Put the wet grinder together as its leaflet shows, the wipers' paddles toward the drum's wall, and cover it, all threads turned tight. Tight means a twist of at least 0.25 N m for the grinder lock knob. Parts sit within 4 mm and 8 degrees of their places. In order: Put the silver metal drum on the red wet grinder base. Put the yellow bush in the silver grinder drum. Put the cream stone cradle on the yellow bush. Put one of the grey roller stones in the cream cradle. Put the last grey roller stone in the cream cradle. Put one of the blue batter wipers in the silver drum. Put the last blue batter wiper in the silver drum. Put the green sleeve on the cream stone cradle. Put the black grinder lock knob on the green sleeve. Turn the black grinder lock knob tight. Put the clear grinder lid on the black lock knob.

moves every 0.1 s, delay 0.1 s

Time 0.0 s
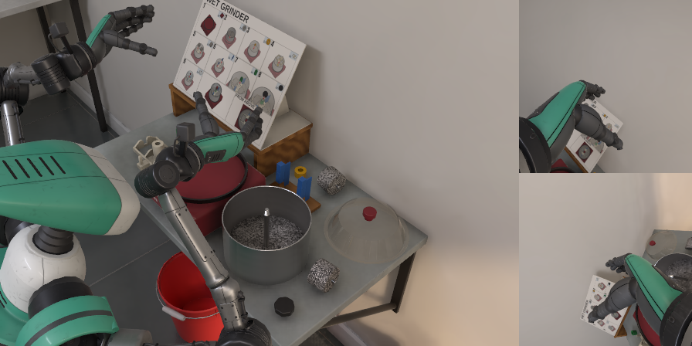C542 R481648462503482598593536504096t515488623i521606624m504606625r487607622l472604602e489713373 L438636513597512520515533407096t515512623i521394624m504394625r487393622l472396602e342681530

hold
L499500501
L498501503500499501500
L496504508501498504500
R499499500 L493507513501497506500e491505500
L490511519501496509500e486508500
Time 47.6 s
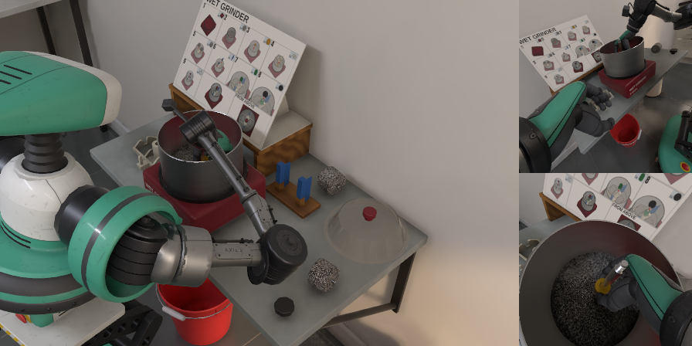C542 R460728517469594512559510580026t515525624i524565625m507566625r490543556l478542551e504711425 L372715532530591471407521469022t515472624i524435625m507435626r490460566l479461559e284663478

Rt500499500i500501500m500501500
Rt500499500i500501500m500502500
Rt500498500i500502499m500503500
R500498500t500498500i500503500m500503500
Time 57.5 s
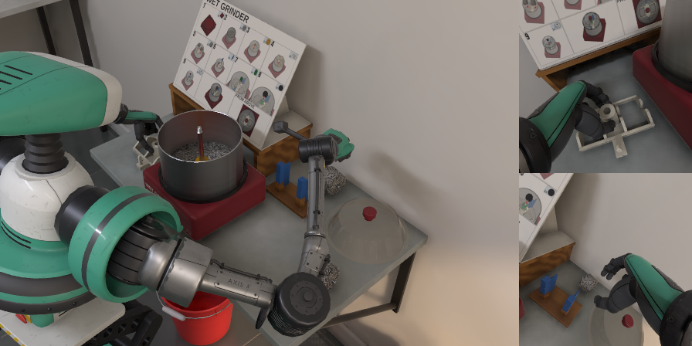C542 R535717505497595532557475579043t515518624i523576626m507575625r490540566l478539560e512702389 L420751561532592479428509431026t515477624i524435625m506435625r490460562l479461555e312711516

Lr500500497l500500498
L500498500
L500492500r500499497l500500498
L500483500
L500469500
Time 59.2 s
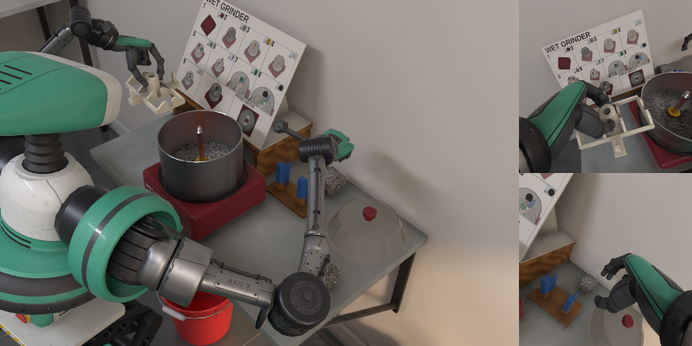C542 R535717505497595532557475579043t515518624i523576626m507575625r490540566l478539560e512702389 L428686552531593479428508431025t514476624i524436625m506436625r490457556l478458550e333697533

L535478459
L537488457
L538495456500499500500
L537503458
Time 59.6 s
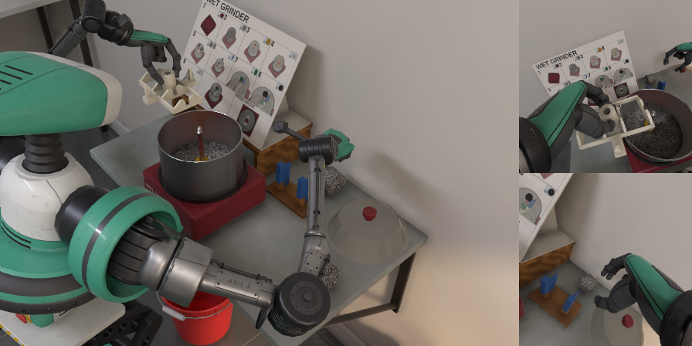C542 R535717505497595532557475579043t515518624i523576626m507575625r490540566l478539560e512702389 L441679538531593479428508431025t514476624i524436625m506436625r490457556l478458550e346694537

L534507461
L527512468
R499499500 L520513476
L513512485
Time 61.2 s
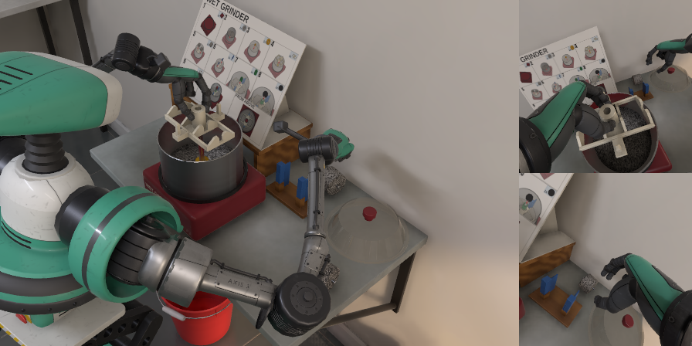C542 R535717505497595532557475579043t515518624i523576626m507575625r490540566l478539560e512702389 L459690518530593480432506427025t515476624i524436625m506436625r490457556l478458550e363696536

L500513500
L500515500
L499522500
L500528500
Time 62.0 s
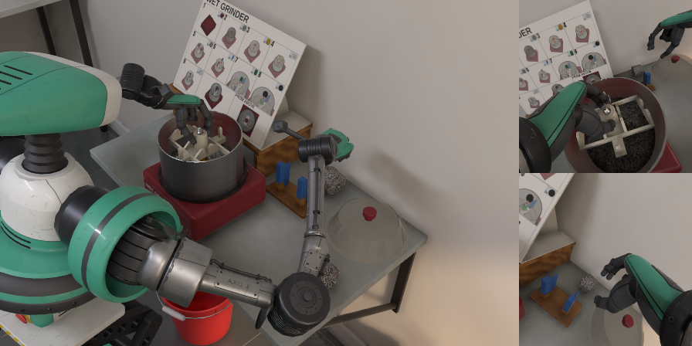C542 R535717505497595532557475579043t515518624i523576626m507575625r490540566l478539560e512702389 L459710518530593480432506427025t515477624i524436625m506436625r490457556l478458550e356705534

L500514499
L500510499
L500505500
hold
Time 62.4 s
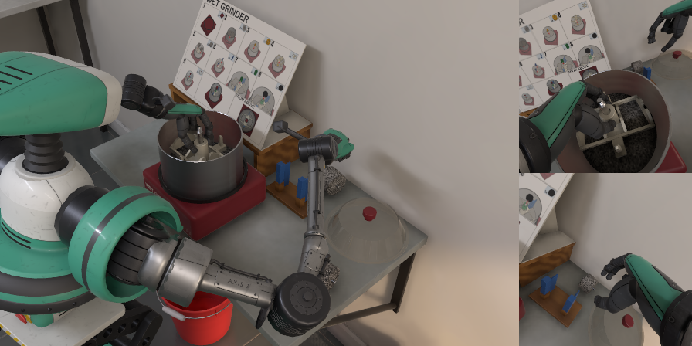C542 R535717505497595532557475579043t515518624i523576626m507575625r490540566l478539560e512702389 L459715518530593480432506427025t515477624i524436625m506436625r490457556l478458550e353708533

hold
Lt502477493
R500500501499500500500t500498500i500502500m499503500 Lt501483496i498508498m500507498
R501504505498501500500t500492500i500508500m499508500 Lt500494499i499503499m500502499
R504508510497502499500t500487500i500513500m500513500 Lt501501500i500499500m500499500
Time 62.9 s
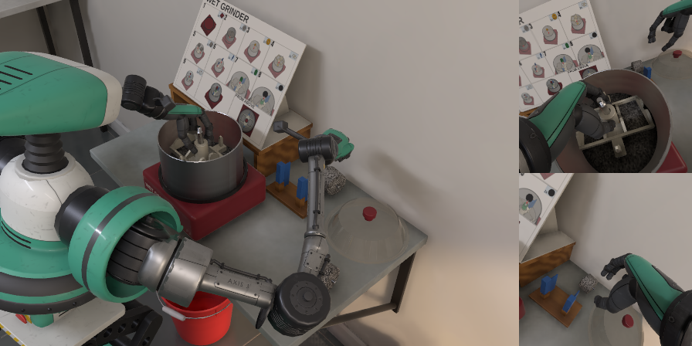C542 R535717505497595531557476579045t515517624i523577626m506577625r490540566l478539560e512702391 L459715518530593480432506427026t514477624i524436625m507436625r490457556l478458550e353709533

R507512520494505499500t500484500i500516500m500516500 L500499500t501501500
R509514528490508498500t500487500i500513499m500513500 Lt501501500i500498500m500498500
R510516534488509498500t500492500 Lt500502500i500498500m500498500
R510516535487510497500 L500499500t500505500i500493500m500493500r500501501l500501501
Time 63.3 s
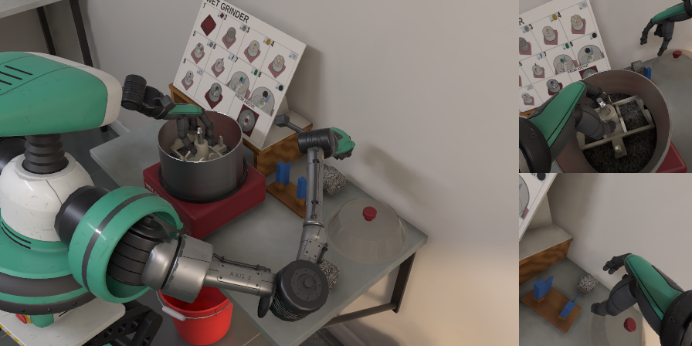C542 R538722512500597523561482577078t515501625i523594626m506594626r490540566l478539560e512704401 L459715518530593480432506427030t515479624i524434625m506434625r490457556l478458550e353708533

R510518533486511498500 L500493500t500505500i500492500m500492500r500503503l500501503
R509521530486511498500 L500486500t500502500i500493500r500502506l501502506
R507523522489509498500 L499476500t500499500
R504522514492506498500 L499470499m500499500r500500503l500500502e510484506
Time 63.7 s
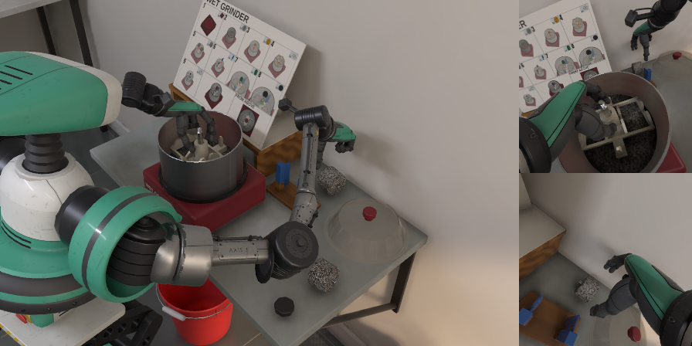C542 R543731526503600501573497569084t515497624i523597625m506596625r490540566l478539560e507703428 L459711518530593480432506427043t515483624i524425625m507425625r490460560l479460555e355706533

R503517507495504499500 L499470499r500500502l500500502
R501511504497503499500 L497475501t500498500i500501500m500501500r500500502
L488481508t500499500r500500502
R499502501 L477485515500500499500r500500502l500500502
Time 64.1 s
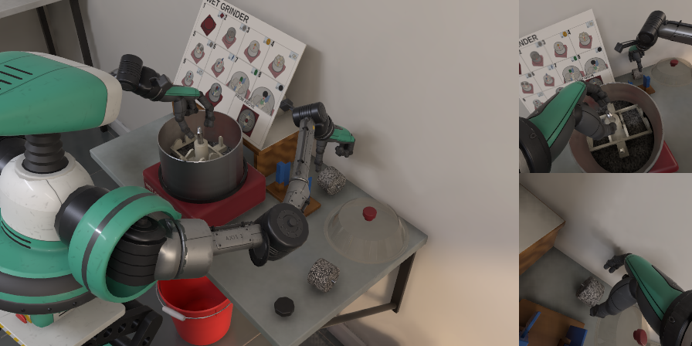C542 R544737528504600495576500565084t515497624i523597625m506596625r490540566l478539560e505702433 L458701518530593480432506427041t515482624i524425625m507425625r490460563l478461557e358702535

R500500500500500500500 L466490524501499498500r500500502
L461494531502499498500
L460498537502500498500
L461501541501500498500
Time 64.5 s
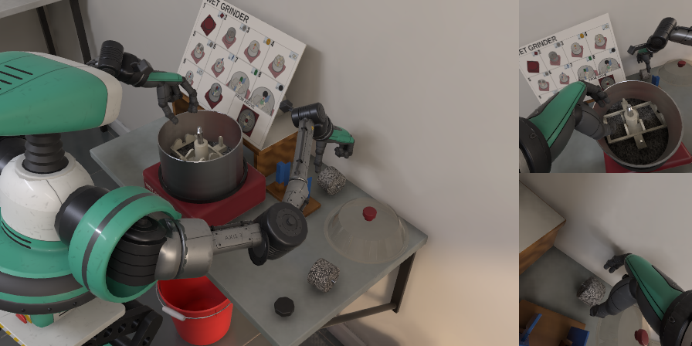C542 R544738529505600494576500565084t515497624i523597625m506596625r490540566l478539560e504703433 L444697529533593482433510426040t515481624i524426625m507426625r490460566l478461559e338700534

L464503544502500498500e449490485
L467503546502499498500e455487484
L470503547502499498500
L472504548502499497500
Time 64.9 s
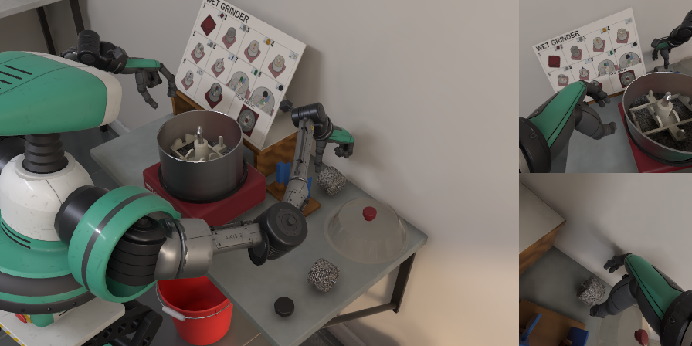C542 R544738529504600494576500565084t515497624i523597625m506596625r490540566l478539560e504703433 L431697545535592484433513427040t515481624i524426625m507426625r490460566l478461559e323697529

L474505549502500497500
L475504549502500498500
L477502547502499498500
L479501543502499498500
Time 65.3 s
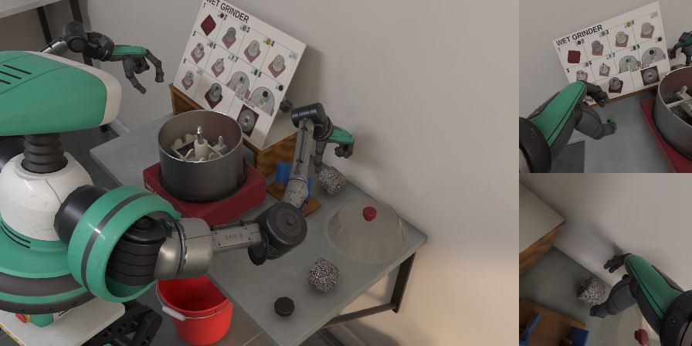C542 R544738529504600494576500565084t515497624i523597625m506596625r490540566l478539560e504702433 L419699568539591487434518427040t515481624i524426625m507426625r490460566l478461559e313693524

L481501536
L485500529501500499500
L489500520
L493500512
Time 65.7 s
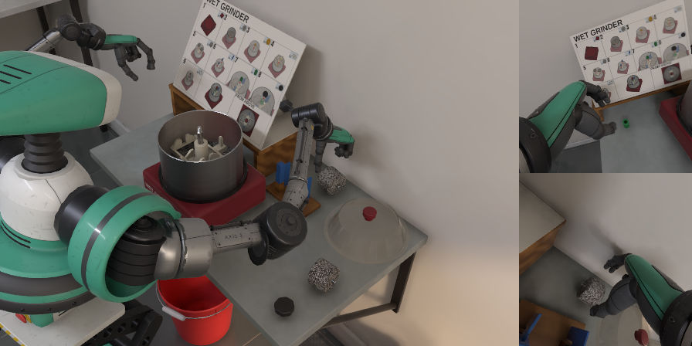C542 R544738529505600494576500565084t515497624i523597625m506596625r490540566l478539560e504702433 L413699581540591489435520427040t515481624i524426625m507426625r490460566l478461559e313694524

L497500505
L499499502
hold
hold
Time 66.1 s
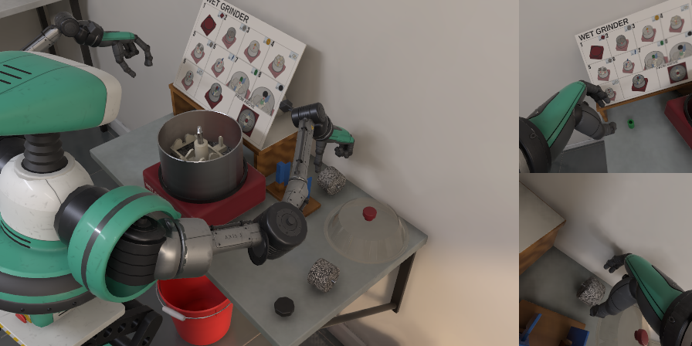C542 R544738529505600494576500565084t515497624i523597625m506596625r490540566l478539560e504702433 L411699584541591489435520427040t515481624i524426625m507426625r490460566l478461559e314694524

R500505499500499500500 L500500499
R500511499500497500500
R500518499500496500500
R500521499500496500500
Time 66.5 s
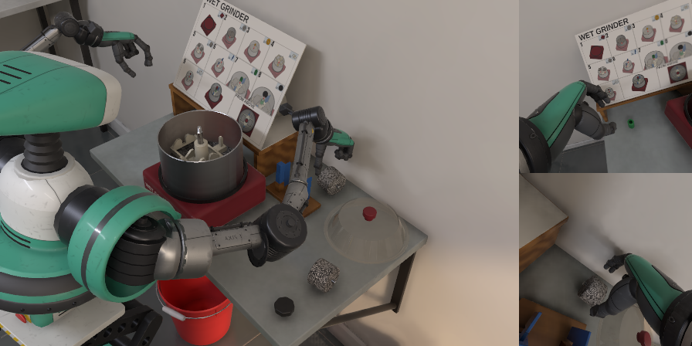C542 R544742529505600494574500567084t515497624i523597625m506596625r490540566l478539560e504704432 L411699584541591489435520427040t515481624i524426625m507426625r490460566l478461559e314694524

R499524499500497500500
R500522499t500502500i500496500m500497500
R499519499t500505500i500494500m500495500
R500514499i500494500m500495500
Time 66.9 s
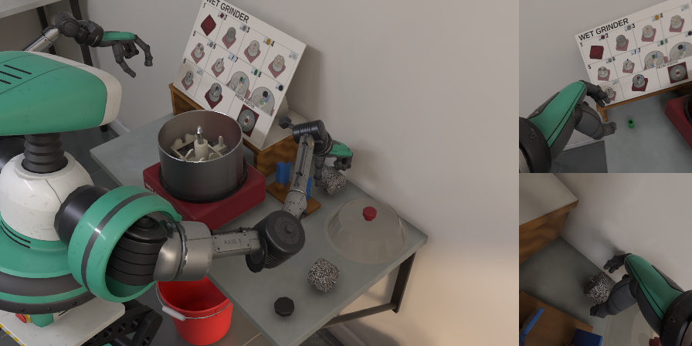C542 R544750528505600494572500569081t515499625i523594625m506595625r490540566l478539560e503707431 L411699584541591489435520427040t515481624i524426625m507426625r490460566l478461559e314694524

R500508500t500504500i500493500m500495500e501500499
Rt500504500i500498501m500495500
Rt500504500m500495500
Rt500504500m500495500
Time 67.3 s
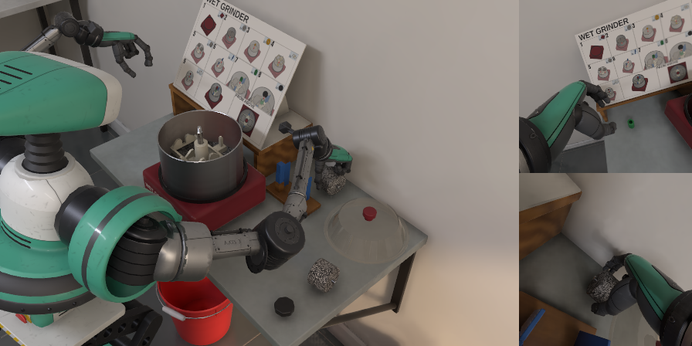C542 R544753528505600495572500569069t515505625i523590626m506587625r490540566l478539560e503707431 L411699584541591489435520427040t515481624i524426625m507426625r490460566l478461559e314694524

Rt500504500i500501500m500495500
Rt500504500i500502500m500501500
Rt499500500m500501500
Rt500516499i500493500m500491498r500500499l501501499
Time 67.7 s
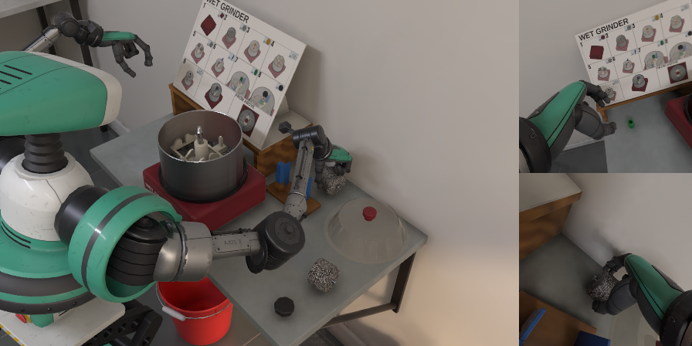C542 R544753528505600495572500569066t515508625i523591626m506587626r490540566l478539560e503707431 L411699584541591489435520427040t515481624i524426625m507426625r490460566l478461559e314694524

Rt502534494i499483499m500481496r500500497l501500497
Rt504546487i499476498m500475494l501500497
Rr500500497l501500497
Rt504547485i498476497m499473493r500500497l501501497
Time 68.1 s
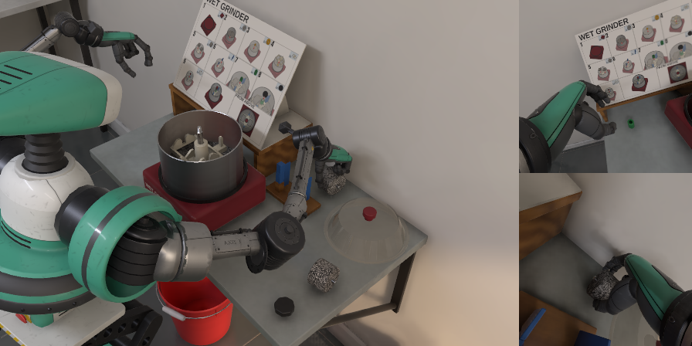C542 R544753528505600494572500569061t515511625i524588626m507585625r490540563l479539556e503707431 L411699584541591489435520427040t515481624i524426625m507426625r490460566l478461559e314694524

hold
Rr500500497l500500498
R500498500l500500498
R500492499r500501497l500500498
R499484499
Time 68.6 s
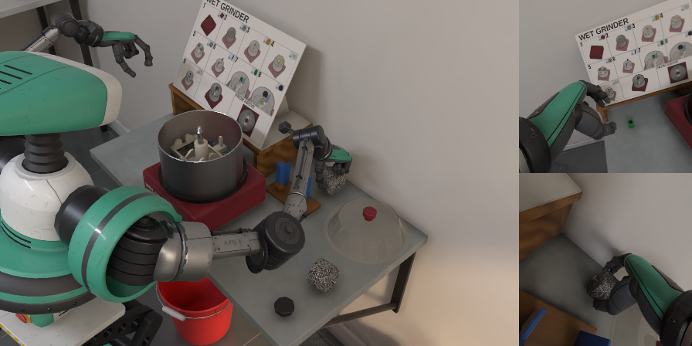C542 R544753528505600494572500569060t515511625i523588625m506585625r490540559l479540553e503707431 L411699584541591489435520427040t515481624i524426625m507426625r490460566l478461559e314694524

R496470499
R491459498501499500500r500501499l500501499
R484449496
R478448494500498500500
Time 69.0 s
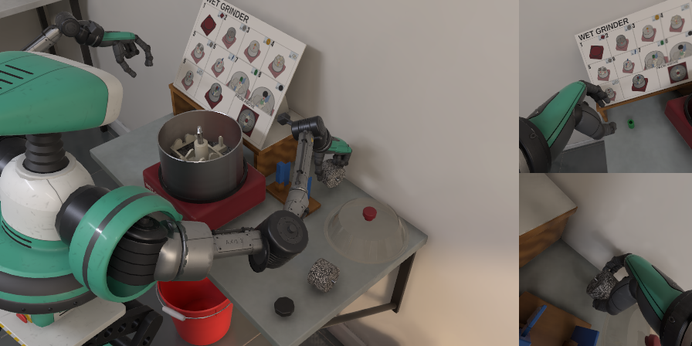C542 R542741528505600495572500569060t515511625i523588625m506585625r490541557l479540552e506704429 L411699584541591489435520427040t515481624i524426625m507426625r490460566l478461559e314694524

R472449493499498500500t503547485m500474493r499501499l500501499
R468453491499498500500e506487498
R464455491499498500500e505487499
R462457490e503488501
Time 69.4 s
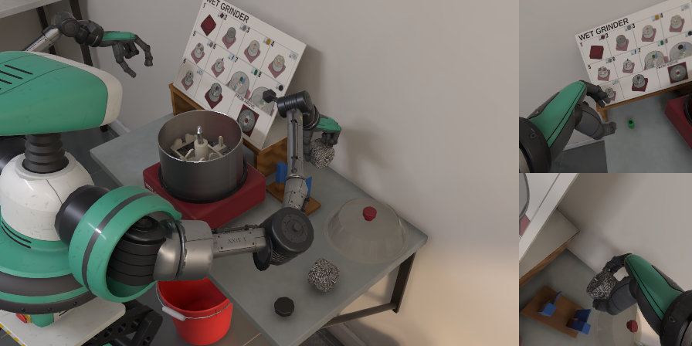C542 R530722525505600495570500571060t515511625i523588625m506585625r490542556l478542551e508699428 L411700584541591489435520427040t515481624i524426625m507426625r490460566l478461559e314694524

R460459489499498501500e501490504
R458461489499498501500e500490506
R456463489500497500500e499490508
R455464489e498489511
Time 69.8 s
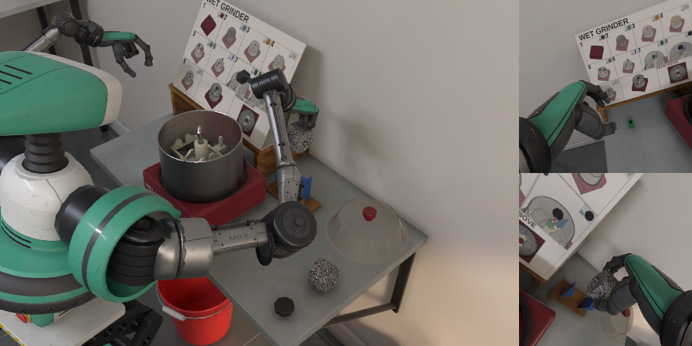C542 R516709521505600495569500573060t515511625i523588625m506585625r489542556l478542551e508697429 L411699584541591489435520427040t515481624i524426625m507426625r490460566l478461559e314694524

R453466488499498500500e497488513
R452469487499498501500e499479511
R450472487499497501500e502469507
R450475487e502463506
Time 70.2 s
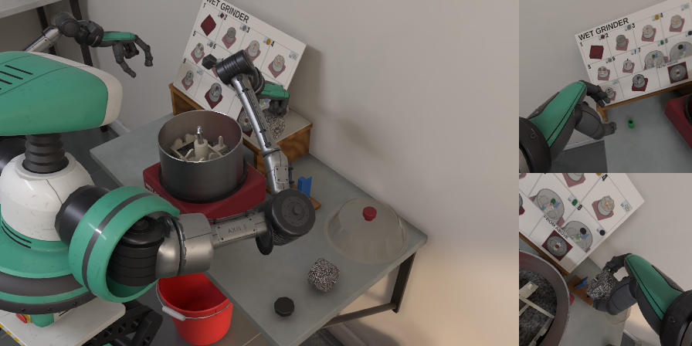C542 R495694516505600496566500575060t515511625i523588625m506585625r489542556l478542551e508688433 L411699584541591489435520427040t515481624i524426625m507426625r490460566l478461559e314694524

R449481487499498500500e500463506
R450487487e498464506
R456499488e497470504
R464511490499499501500e498480502
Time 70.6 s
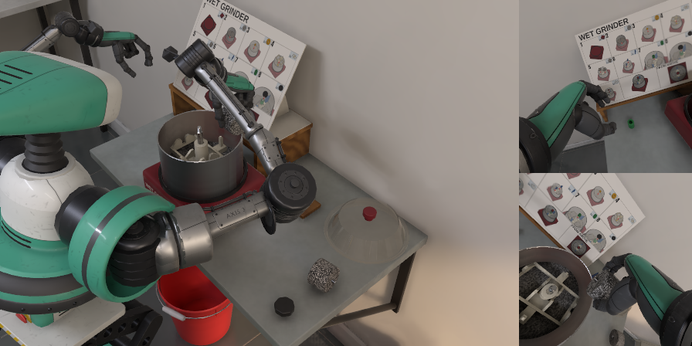C542 R475688511506600496564500577060t515511625i523588625m506585625r489542556l478542551e508674436 L411700584541591489435520427040t515481624i524426625m507426625r490460566l478461559e314694524

R475521493e500486498
R486528496e502488494
R494528498e504490491
R498526499e504495492
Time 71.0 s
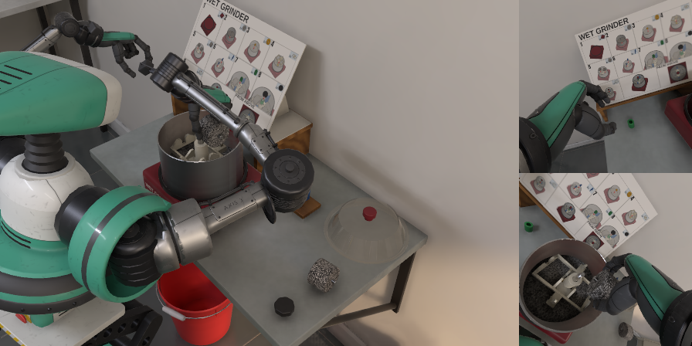C542 R466697509505600495563500577060t515511625i523588625m506585625r489542556l478542551e508670435 L411700584541591489435520427040t515481624i524426625m507426625r490460566l478461559e314694524

R499519499e502499496
R500511499e501502498
R500504500e501502499
R500501500e500501500
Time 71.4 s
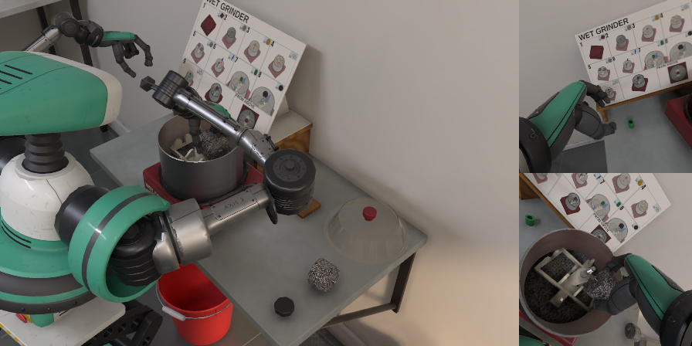C542 R466706508505600495563501577060t515511625i523588625m506585625r489542556l478542551e509670432 L411699584541591489435520427040t515481624i524426625m507426625r490460566l478461559e314694524

hold
hold
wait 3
R500502499
R500507498500499499500
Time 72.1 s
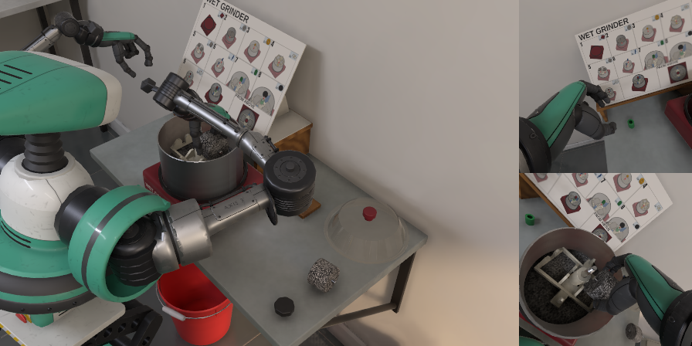C542 R466706509505600495563501577060t515511625i523588625m506585625r489542556l478542551e509670433 L411700584541591489435520427040t515481624i524426625m507426625r490460566l478461559e314694524

R500511498
R500512499
R500512499
R499513499
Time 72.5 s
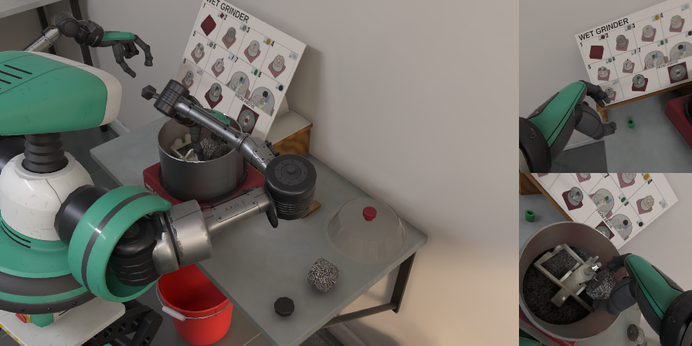C542 R466712508506600495563500578060t515511625i523588625m506585625r489542556l478542551e509673432 L411700584541591489435520427040t515481624i524426625m507426625r490460566l478461559e314694524

R499511500
R499509500
R500508500
R500508499
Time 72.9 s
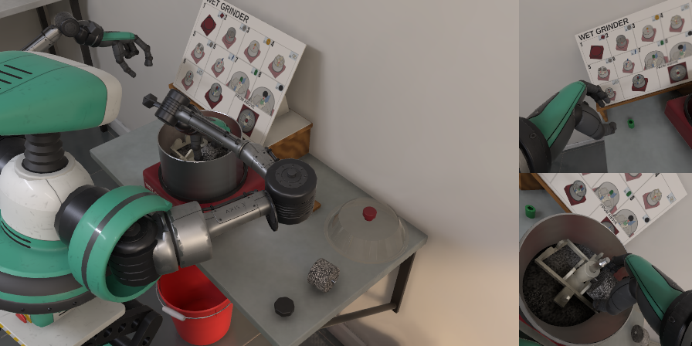C542 R466717508506600495563500578060t515511625i523588625m506585625r489542556l478542551e510675432 L411700584541591489435520427040t515481624i524426625m507426625r490460566l478461559e314694524

R500507499500501500500
R499505499
R499502500
Re500497500
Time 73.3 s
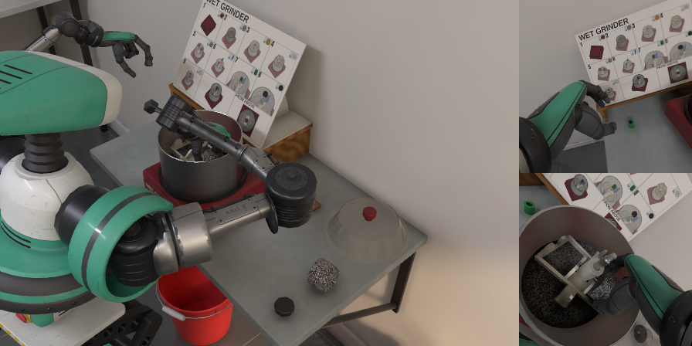C542 R466720508506600495563501577060t515511625i523588625m506585625r489542556l478542551e510677432 L411699584541591489435520427040t515481624i524426625m507426625r490460566l478461559e314694524

hold
hold
hold
hold
R500501499t501525496i500488500m500486498
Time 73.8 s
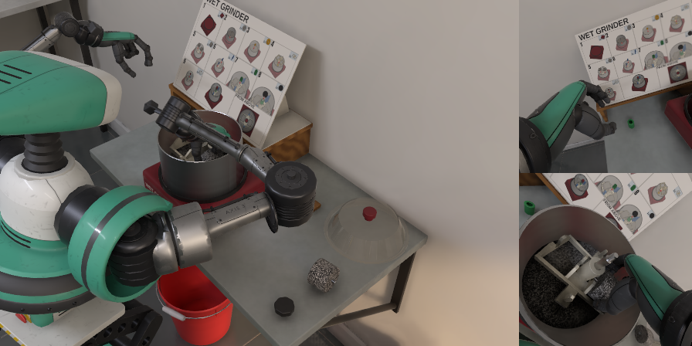C542 R466721508506600495563500577060t515511625i523587625m506585625r489542556l478542551e509676432 L411700584541591489435520427040t515481624i524426625m507426625r490460566l478461559e314694524

Rt499500500i500499500m500499500
Rt500499500i500501500m500501500
Rt500499500i499502500m500501500
Rt500499500i500502500m500502500
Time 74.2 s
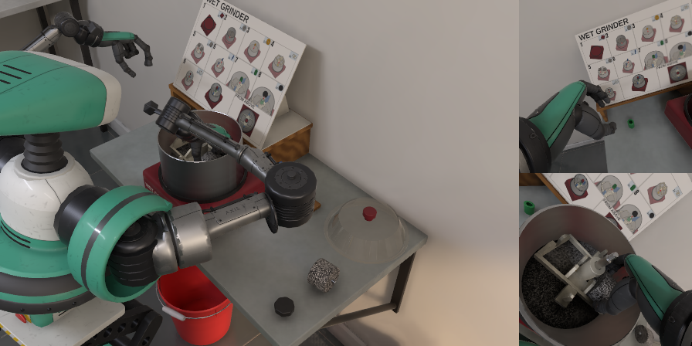C542 R466721508506600495563500577064t515508625i523589625m506586625r489542556l478542551e510676432 L411699584541591489435520427040t515481624i524426625m507426625r490460566l478461559e314694524

Rt500498500i500503500m500503500
R500496500t500492499i500509500m500508500r500500503l500499503
R500490500i500511500m500508500r500499504
R500482500t500495500i500506500r501497504l501498506
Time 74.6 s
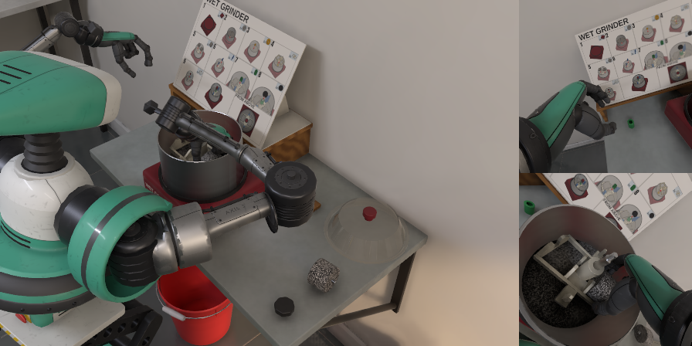C542 R466719508506600495563501577079t515502624i523599625m506594626r490542559l478541553e509676432 L411700584541591489435520427040t515481624i524426625m507426625r490460566l478461559e314694524

R500476500t500500501i500498500m500501500r500499505l501500503
R499474500i500495500m500498500r500500504l500500503
R499474500i501495500m500496500r500501503l500500502
R500480500t500501500i501496500r500500502e499488500
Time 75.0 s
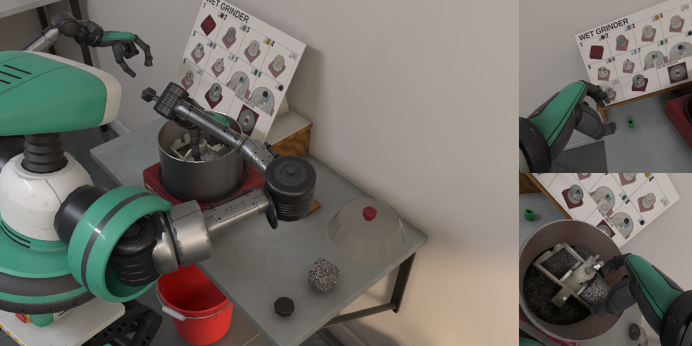C542 R466709508506600495563500577078t515502625i523595625m506593626r490541564l478540557e509672433 L411699584541591489435520427040t515481624i524426625m507426625r490460566l478461559e314694524

R500486500i500496500r500500502l500500501
R500493500l501500501
Rr500500501
hold
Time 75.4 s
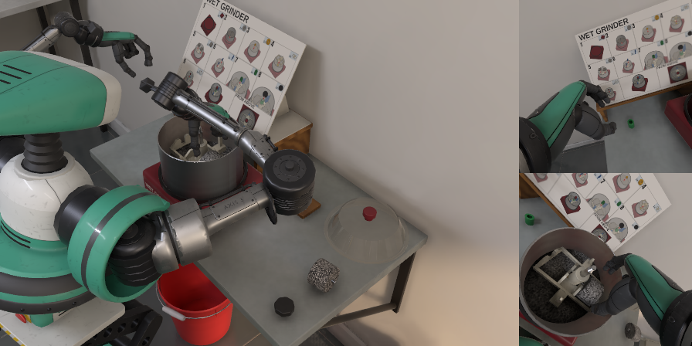C542 R466706508506600495563501577074t515502625i523591625m506591626r490540566l479540559e509669433 L411699584541591489435520427040t515481624i524426625m507426625r490460566l478461559e314694524

Rl500499501
R500499499
R500495499e500503500 L500495499
R499488499501500500500e498504501 L499487499501500499500e501493498
R499480499e495500500 L499479499e503487497
R499474499e493494498 L499474499e505483497
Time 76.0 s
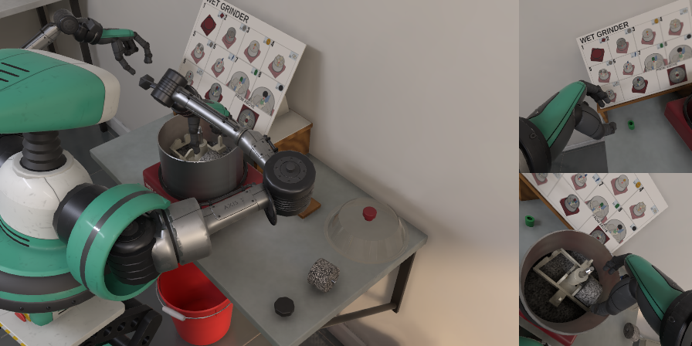C542 R466701508506600496563500577074t515502625i523591625m506591626r490540566l479539560e508670433 L411695584541590490435522427040t515481624i524426625m507426625r490460566l478461559e314692524

R499471499e492490498 L500470498e508482498
R499472499e492488498 L500471499e508481498
R500474500e493486497 L500474500e506480498
R500477500e493486497 L500477501e505480498
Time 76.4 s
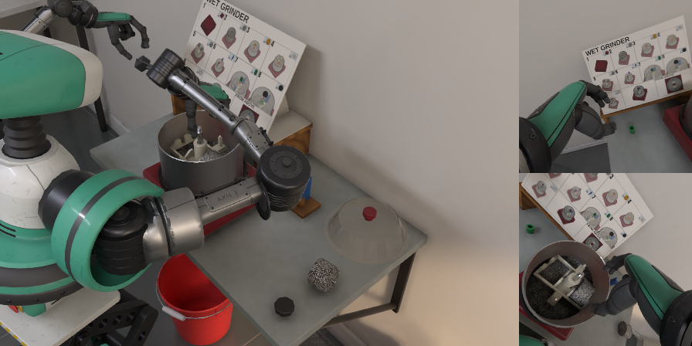C542 R465689508506600496563500577074t515502625i523591625m506591626r490540566l479539560e505665432 L411683584542590490435522427040t515481624i524426625m507426625r490460566l478461559e317684523

R500478500e494486497 L500479500e504481497
R500479500e494486497 L501479500e504481497
R500480500e494486497 L500479500e504481497
R500479500e494487498 L500479500e505481497
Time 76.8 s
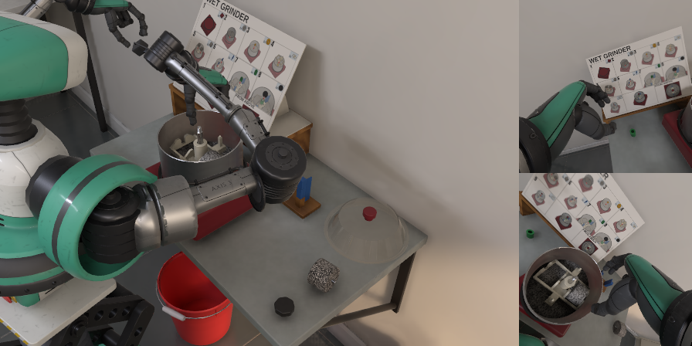C542 R465680508506600495563500577074t515502625i523591625m506591626r490540566l479539560e502659431 L411674584541590490435522427040t515481624i524426625m507426625r490460566l478461559e319676522

R501480500e494487497 L500480500e504481497
R500480500e493488498 L501480500e505481497
R500479501e492489499 L501479500e505481497
R500480501e492490499 L500481500e505481497
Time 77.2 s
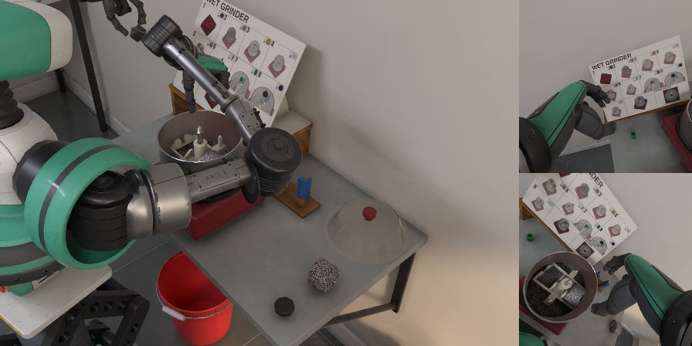C542 R465673508506600495563500577074t515502625i523591625m506591626r490540566l479539560e500655430 L411667584541590490435521427040t515481624i524426625m507426625r490460566l478461559e320670521

R500487500e493494498 L500487500500500501500e504484496
R500494500e493503499 Le504492498
Re495507501
hold
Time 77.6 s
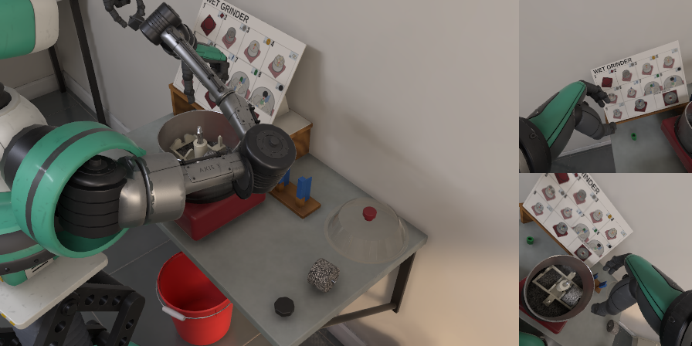C542 R466668508506600495563500577074t515502625i523591625m506591626r490540566l479539560e497653430 L411662584541591490435521427040t515481624i524426625m507426625r490460566l478461559e322664520

hold
hold
R501499499t500498500i500501500m500502500 L500498500
R504503495t500497500i500503500m500503500e506497493
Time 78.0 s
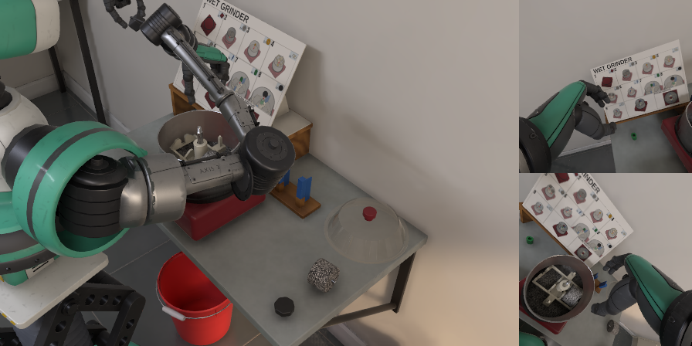C542 R466669508506600495563500577075t515502625i523592625m506592626r490540566l479539560e496654430 L411662584541591490435521427040t515481624i524426625m507426625r490460566l478461559e322664520

R509509491e511494485
R517517484499500500500e514499476
R524522479
R529529473499499499500
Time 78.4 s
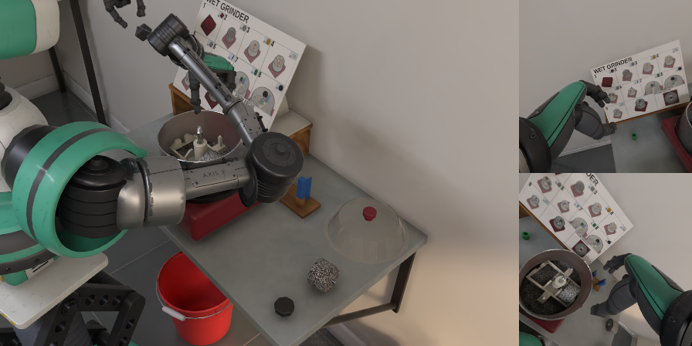C542 R471674504506600495563500577080t515499625i524594626m506594626r490540566l479539560e500653424 L411662584541591490435521427040t515481624i524426625m507426625r490460566l478461559e323664520

R532532470
R533534469499500499500
R533534469499500499500
R533534470
